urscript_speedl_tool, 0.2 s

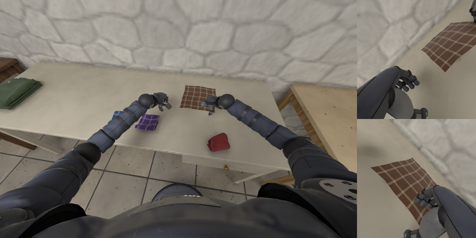R 192 595 495, -1 100 6, -13 -6 99, 63, tips 15 8 124, 21 85 126, 4 86 125, -13 86 122, -28 88 109. L -94 580 514, 6 98 18, -30 19 -93, 52, tips 14 -13 124, 21 -80 125, 4 -81 125, -13 -81 122, -27 -83 110. Base. Head -5 55. Camera 1454, 0 82 57, 100 0 0

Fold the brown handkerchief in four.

speedl(in_tool([-0.041, 0.003, 0.023, 0.08, -0.03, 0.00]), a=5) # right
rq_move(85) # right
set_thumb([0.000, -0.005, 0.000]) # right
set_index([0.000, 0.000, 0.000]) # right
set_middle([0.000, 0.000, 0.000]) # right
set_ring([0.000, 0.000, 0.000]) # right
set_little([-0.001, 0.005, 0.000]) # right
speedl(in_tool([0.103, -0.063, 0.012, -0.20, 0.04, 0.15]), a=5) # left
rq_move(104) # left
set_thumb([0.000, 0.005, 0.000]) # left
set_index([0.000, -0.007, 0.000]) # left
set_middle([0.000, -0.008, 0.000]) # left
set_ring([0.000, -0.008, 0.000]) # left
set_little([-0.001, -0.013, 0.000]) # left
set_base([0.000, 0.000, 0.00])
set_head([0.00, 0.00])
